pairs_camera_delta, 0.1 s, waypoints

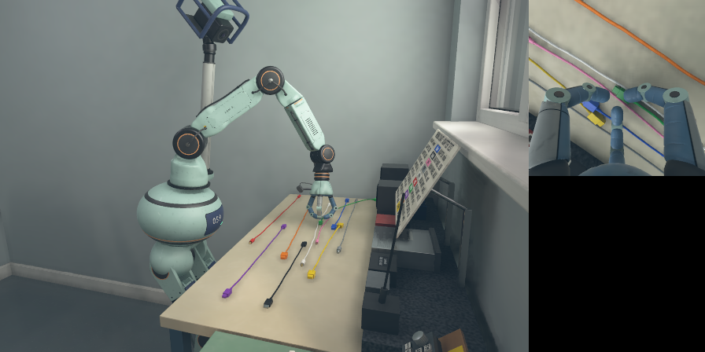R 219 167 1395, -3 100 -4, 27 5 96, 23, tips 0 -19 132, 17 10 133, -17 10 133. Base. Camera 487, -3 -98 -21

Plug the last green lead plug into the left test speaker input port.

position x=-1 y=+10 z=+3 rotation rx=-0.5 ry=-0.3 rz=+0.4 grip=+1 index index_x=+0 index_y=+1 index_z=+0 middle middle_x=+0 middle_y=+0 middle_z=+0 | base forward=+0 left=+0 turn_left=+0.0
